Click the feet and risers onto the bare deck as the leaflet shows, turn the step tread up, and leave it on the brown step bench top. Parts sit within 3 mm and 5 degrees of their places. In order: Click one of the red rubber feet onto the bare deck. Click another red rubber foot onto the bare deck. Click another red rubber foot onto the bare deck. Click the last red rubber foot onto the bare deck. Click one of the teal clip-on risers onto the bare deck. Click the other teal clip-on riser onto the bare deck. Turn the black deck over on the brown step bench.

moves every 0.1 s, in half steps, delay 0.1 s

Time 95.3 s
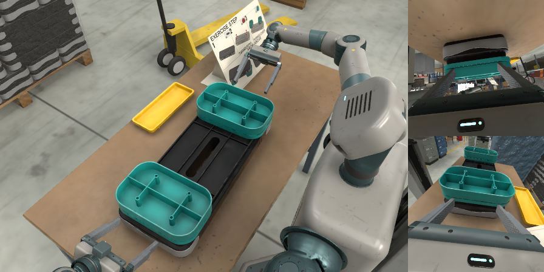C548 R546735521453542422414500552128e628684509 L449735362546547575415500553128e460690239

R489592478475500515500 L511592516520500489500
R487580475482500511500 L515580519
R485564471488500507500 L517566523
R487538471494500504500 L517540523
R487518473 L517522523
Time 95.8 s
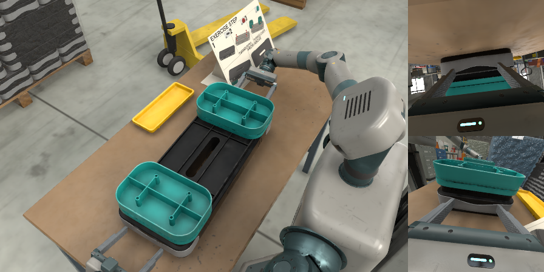C548 R544753517449524417415500552128e618698508 L452753366549535580415500553128e460702244

R487506475 L515506521
R487502475 L515502521
R485500473 L517502521
R480502467 L519502527
R478502465 L521502529
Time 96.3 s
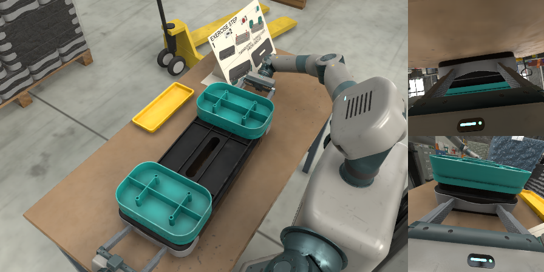C548 R543754514449524417415500552128e619698508 L453754369549536580415500552128e460703244

hold
hold
hold
R478482467 L521484529e491498512
R478462467496500498500 L521464527500500496500e486486511
R478440465490500490500e520464505 L521442527495500486500
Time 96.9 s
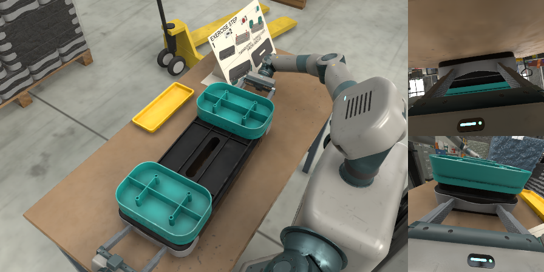C548 R543753514449526418415500552128e621697508 L453754369549537579415500552128e459701244

R480424467481500483500 L525422527493498476500
R482422465475500475500 L527420527490498464500
R482430465471500469500 L527424527488498459500
R480434467468502465500 L525430529488496455500
R480438467468502465500 L525434529486496455500
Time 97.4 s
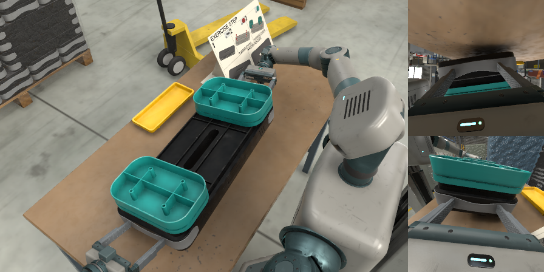C548 R543742514454523414417523551128e622691509 L453743368556535575417522551128e457697245

R480440467468502465500 L525436529486494455500
R480442465468504465500 L527440529486494455500e489512525
R480446465468504465500 L525442529484494455500e495526522
R480448465470504463500 L525448529484492455500e499536520
R478452465470504463500 L525450529484492457500e499534520
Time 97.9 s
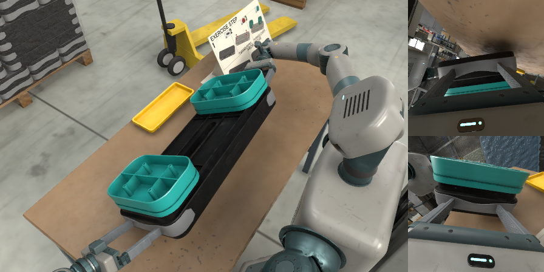C548 R544731514458516411431559542128e620689510 L454732368565525572431559543128e455697249

R480454465472504463500 L527452529482492457500e501532518
R480454465472504465500 L527452527482492459500e503534516
R480456465472504463500 L527454527482492459500e505538516
R480458465474504463500 L527456527480492459500e507542516
R480458465474504463500 L527458529480492459500e509544518
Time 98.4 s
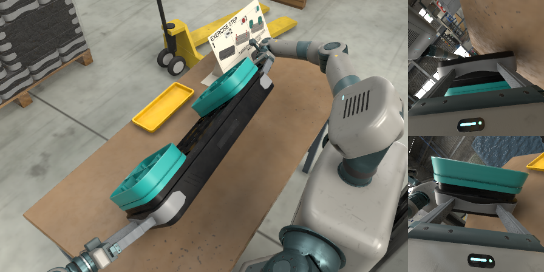C548 R544725513459509409451582530128e620687510 L455725368569515571450581531128e456702249

R480462465474504463500 L527460527480492459500e511544516
R482464463474504463500 L527464527478494459500e511544516
R482466463476502461500 L527466525478494461500e511546518
R482468463476502461500 L527468527478494461500e513546517
R480472463476502461500 L527472525478494461500e515548517
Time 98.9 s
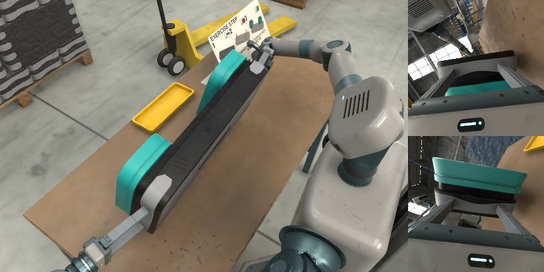C548 R544718513456502410482598512128e623685510 L455719368568504573481598512127e460711250

R480476463476502461500 L529474525476496461500e517548517
R482478463478500463500 L529478525476496461500e517548519
R482478463478500463500 L531480525476498463500e517548521
R482480463478500463500 L529482523476498463500e517550521
R482480463478500461500 L531482523476498461500e517548521
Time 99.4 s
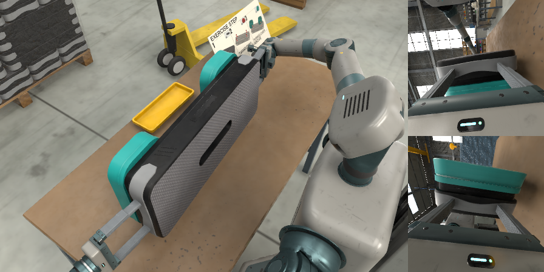C548 R545717513453499412509599495128e625683510 L455716368564499577508600495127e465718249

R482480461476498461500 L531482523476498461500e513538517
R482478461476498463500 L531480523476500461500e513532517
R482478461476496463500 L529480523478500463500e507522514
R484478461476496463500 L531480523478500461500e507522516
R482480461476496463500 L531482521478502461500e507522514
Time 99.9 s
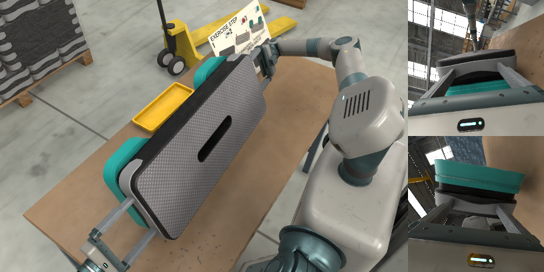C548 R545715513448499414541588475128e630681509 L456715368559496581541588475127e470723247

R482484461476496463500 L531484521478502461500e505518512
R482488461476496463500 L531488521478502461500e507524516
R482492461476496463500 L531492523478502461500e507522514
R482498463476498463500 L531498523480502461500
R482504463478498463500 L531502523480502461500e505520514
